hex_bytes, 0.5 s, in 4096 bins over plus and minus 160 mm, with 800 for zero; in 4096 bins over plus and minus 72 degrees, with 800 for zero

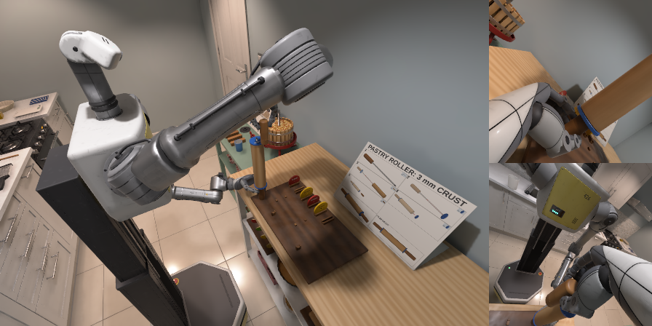R 24 435 747, -2 100 0, -100 -2 0, 23, tips 15 30 134, 26 69 135, 7 68 136, -11 46 60. L -8 826 816, 68 -1 -73, -73 2 -68, 24, tips 15 -27 134, 25 -68 135, 6 -69 135, -11 -68 132. Base. Camera 1752, -6 63 78, 99 10 0

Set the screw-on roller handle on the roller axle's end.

5C190383881580666CED07FE8127FD800800800800800800800800800800800800800800800E76800800800800800800800800800800800800800800800
